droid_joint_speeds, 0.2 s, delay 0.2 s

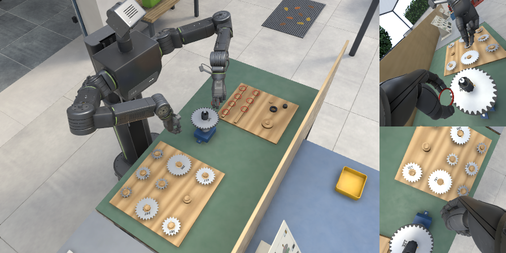R joints 122 41 -116 122 -69 57 -8, 425 -43 198, 14 81 -58, -10 -57 -82, 0, tips 20 61 89, 18 69 105, 2 66 107, -8 27 57, -17 28 51. L joints 108 62 -100 122 93 -55 14, 460 148 207, 0 0 -100, -66 76 0, 37, tips 13 -15 104, 19 -64 105, 5 -64 105, -8 -35 51, -18 -34 47. Torso joints 717. Base. Camera 1067 -626 1259, -45 44 -78, 74 67 -4

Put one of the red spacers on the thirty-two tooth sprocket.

[0.00, 0.00, 0.00, 0.00, 0.00, 0.00, 0.00, 1.00, 0.000, 0.000, 0.000, 0.000, 0.000, 0.000, 0.000, 0.000, 0.000, 0.000, 0.000, 0.000, 0.000, 0.000, 0.000, -0.02, -0.12, -0.18, 0.08, -0.27, 0.16, 0.26, 0.73, -0.005, -0.005, -0.002, 0.000, 0.000, 0.000, 0.000, 0.000, 0.000, 0.000, 0.000, 0.000, 0.000, 0.000, 0.000, -0.002, 0.000, 0.000, 0.00]
